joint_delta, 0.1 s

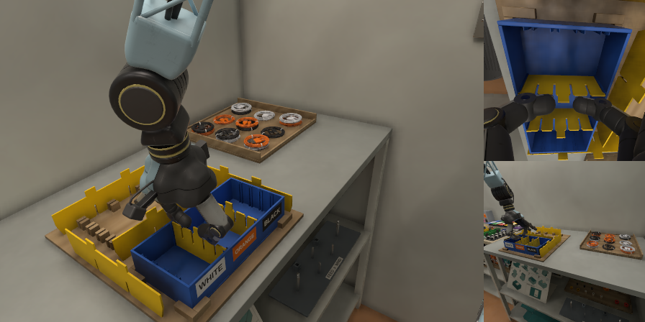R joints -35 31 -10 120 -13 30 32, 578 201 944, 9 -18 -98, 99 12 7, 22, tips 0 -24 158, 30 123 159, 0 21 160, -30 121 160. Torso joints 550. Base. Camera 180 476 1339, 62 -62 -49, -73 -68 -5

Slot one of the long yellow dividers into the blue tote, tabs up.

R500495500500500505499501t500500500i500502499m500500500r500504496
